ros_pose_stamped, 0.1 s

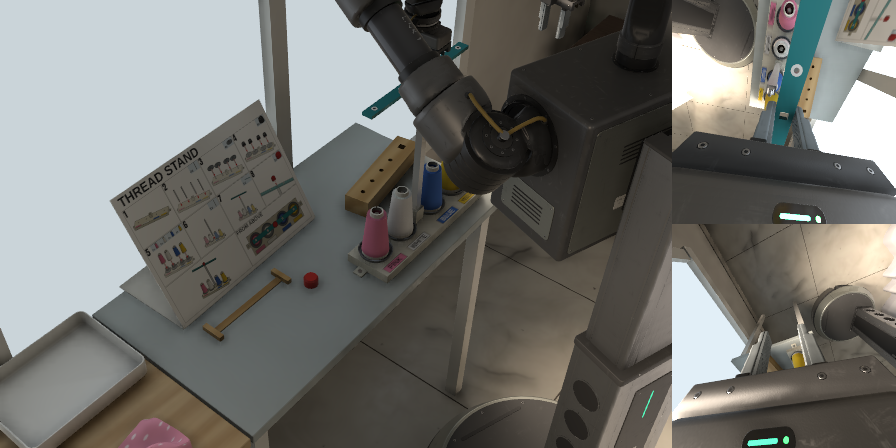R 549 -341 327, 0 0 -100, -99 -17 0, 38. L 475 87 378, 0 0 -100, 94 34 0, 23. Camera -676 965 1309, 63 -38 -68, -51 -86 0
right_pose: {position: {x: 0.5494, y: -0.3406, z: 0.3266}, orientation: {x: -0.765, y: 0.644, z: -0.001, w: 0.001}}
right_gripper: {position: 0.0382}
left_pose: {position: {x: 0.4752, y: 0.0866, z: 0.3779}, orientation: {x: 0.576, y: 0.818, z: -0.001, w: 0.002}}
left_gripper: {position: 0.0235}

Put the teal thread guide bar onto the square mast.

right_pose: {position: {x: 0.5495, y: -0.3404, z: 0.3266}, orientation: {x: -0.765, y: 0.644, z: -0.001, w: 0.001}}
left_pose: {position: {x: 0.4658, y: 0.0870, z: 0.3772}, orientation: {x: 0.574, y: 0.819, z: -0.001, w: 0.002}}
left_gripper: {position: 0.0136}
